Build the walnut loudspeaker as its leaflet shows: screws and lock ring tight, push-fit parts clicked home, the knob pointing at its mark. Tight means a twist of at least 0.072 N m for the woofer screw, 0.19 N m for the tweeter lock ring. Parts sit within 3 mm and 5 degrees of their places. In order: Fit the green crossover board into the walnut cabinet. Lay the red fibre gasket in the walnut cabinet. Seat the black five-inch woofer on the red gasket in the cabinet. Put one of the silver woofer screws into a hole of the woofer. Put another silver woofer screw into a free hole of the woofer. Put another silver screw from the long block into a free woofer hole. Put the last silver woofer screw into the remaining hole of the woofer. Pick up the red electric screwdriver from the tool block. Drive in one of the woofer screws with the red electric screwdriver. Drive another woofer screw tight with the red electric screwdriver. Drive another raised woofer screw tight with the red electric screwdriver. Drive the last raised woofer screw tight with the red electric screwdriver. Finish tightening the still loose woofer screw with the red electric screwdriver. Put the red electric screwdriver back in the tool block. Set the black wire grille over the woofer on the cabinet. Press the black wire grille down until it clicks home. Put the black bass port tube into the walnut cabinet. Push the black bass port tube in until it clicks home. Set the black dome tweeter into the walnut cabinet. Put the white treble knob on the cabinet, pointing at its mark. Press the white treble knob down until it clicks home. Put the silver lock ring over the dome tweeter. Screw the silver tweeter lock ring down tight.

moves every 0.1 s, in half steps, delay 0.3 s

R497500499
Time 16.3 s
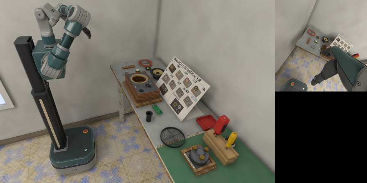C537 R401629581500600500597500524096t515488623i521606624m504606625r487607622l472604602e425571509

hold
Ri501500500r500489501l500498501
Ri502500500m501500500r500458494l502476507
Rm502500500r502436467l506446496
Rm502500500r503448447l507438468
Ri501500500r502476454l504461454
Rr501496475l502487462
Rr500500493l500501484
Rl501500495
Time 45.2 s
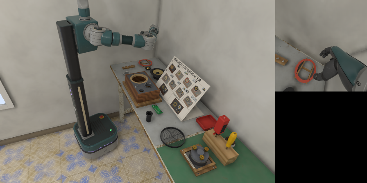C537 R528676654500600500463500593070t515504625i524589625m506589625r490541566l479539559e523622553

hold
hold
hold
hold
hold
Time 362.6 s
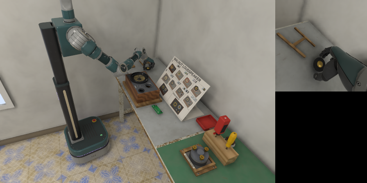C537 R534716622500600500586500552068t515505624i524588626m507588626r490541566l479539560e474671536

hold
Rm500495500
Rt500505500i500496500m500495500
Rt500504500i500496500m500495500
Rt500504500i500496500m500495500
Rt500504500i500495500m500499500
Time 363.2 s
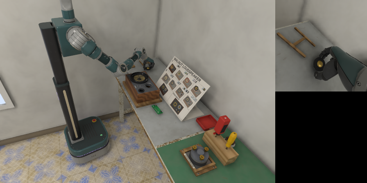C537 R534716622500600500586500552058t515510624i524584626m507583626r490541566l479539560e474671536

Rt500504500i500495500
Rt500499500i500498500
Rt500505500i500498500m500495499r500500499l500500499
Rt501511498i499495499m499492498r500500497l500500497
Rt501517498i499492499m499491498l501500497
Rr500500497
Rt501517497i500491498m500491498r500500497l501501497
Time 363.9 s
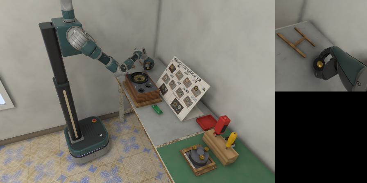C537 R534716622500600500586500552050t515514625i524579626m507579626r490541566l479539560e474671536

Ri500491499
Rr500500497
R498498501i499492499r500500497l500500498
R498494501
R497478499r500501497l500500498
R499456496
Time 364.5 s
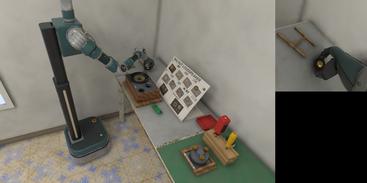C537 R534716622500600500586500552047t515516624i524578625m506578625r490541561l479540555e474671536

R497434486
R498420475t500516497r499501498l500501499e523482475
R496406465e527478469
R495398457e528476467
R494406443
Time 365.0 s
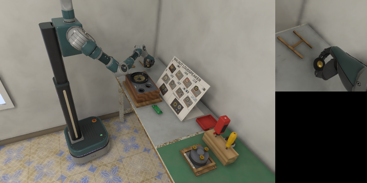C537 R534707620500600500586500552047t515516624i524578625m506578625r490541557l479540552e475670534

R493418426
R493440409
R493462396
R493484390
R492494388
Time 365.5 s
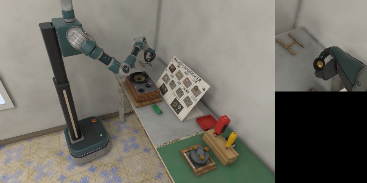C537 R533684606501600500586499552047t515515624i524578625m506578625r490542556l478541551e481665523

R491498386
R491498386
R492498388
R492500388e466466391
R492498388
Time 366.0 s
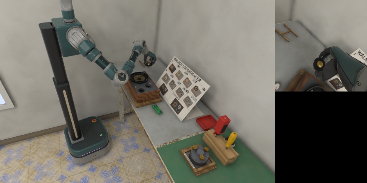C537 R532681578500600500586499552047t515515624i524578625m506578625r490542556l478541551e478665499

R491498386
R491500386
R492500388
R493500396
R493502409e448442431
